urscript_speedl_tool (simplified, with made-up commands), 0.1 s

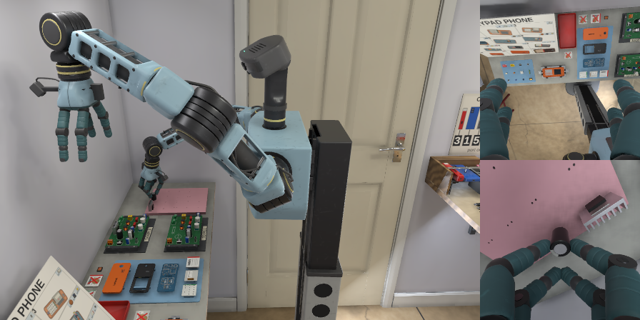R -386 767 1391, -16 98 12, -59 0 -81, 17, tips 18 -16 131, 19 17 131, -19 7 130, -19 -5 130. L -319 279 718, 0 100 0, 5 0 100, 112, tips 19 66 131, 19 -66 131, -19 -66 131, -19 66 131. Base. Camera 813, 0 41 91, 100 0 0

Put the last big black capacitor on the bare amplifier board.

right: speedl(in_tool([0.091, 0.062, -0.143, 0.00, 0.00, 0.00]), a=5)
right: rq_move(251)
right: set_thumb([0.000, 0.000, 0.000])
right: set_index([0.000, 0.000, 0.000])
right: set_middle([0.000, 0.000, 0.000])
right: set_ring([0.000, 0.000, 0.000])
left: speedl(in_tool([0.000, 0.000, 0.000, 0.00, 0.00, 0.00]), a=5)
left: rq_move(0)
left: set_thumb([0.000, 0.000, 0.000])
left: set_index([0.000, 0.000, 0.000])
left: set_middle([0.000, 0.000, 0.000])
left: set_ring([0.000, 0.000, 0.000])
set_base([0.000, 0.000, 0.00])
